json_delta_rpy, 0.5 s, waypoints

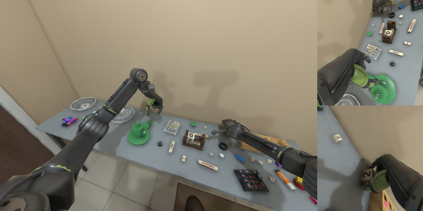R 724 -266 27, 31 -37 -88, 95 20 25, 31, tips 15 14 125, 15 76 125, 7 43 74, -10 40 66, -21 40 59. L 538 206 210, -27 7 -96, -70 66 25, 37, tips 15 -11 124, 15 -82 126, 6 -44 74, -10 -40 66, -21 -39 60. Base. Head 17 36. Camera 108 47 600, 77 23 -60, 30 -95 1

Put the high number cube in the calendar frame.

{"right": {"position": {"x": -0.1, "y": -0.4, "z": 0.6}, "rotation": {"roll": 0.0, "pitch": -0.1, "yaw": -0.1}, "grip": 0.10, "thumb": {"thumb_x": 0.0, "thumb_y": 8.4, "thumb_z": -0.9}, "index": {"index_x": 0.0, "index_y": -8.6, "index_z": -0.8}, "middle": {"middle_x": 0.0, "middle_y": -0.3, "middle_z": -1.4}, "ring": {"ring_x": -0.1, "ring_y": -0.5, "ring_z": 0.4}, "little": {"little_x": 0.2, "little_y": 0.0, "little_z": 0.2}}, "left": {"position": {"x": 0.0, "y": 0.1, "z": 0.0}, "thumb": {"thumb_x": 0.1, "thumb_y": -0.7, "thumb_z": 0.0}, "index": {"index_x": 0.0, "index_y": -0.9, "index_z": 0.0}, "middle": {"middle_x": 0.0, "middle_y": -0.2, "middle_z": -0.6}, "ring": {"ring_x": 0.0, "ring_y": 0.0, "ring_z": -0.2}, "little": {"little_x": 0.5, "little_y": -0.1, "little_z": -0.1}}, "base": {"forward": -0.1, "left": 0.0, "turn_left": 0.0}, "head": {"pan": 0.0, "tilt": -0.1}}
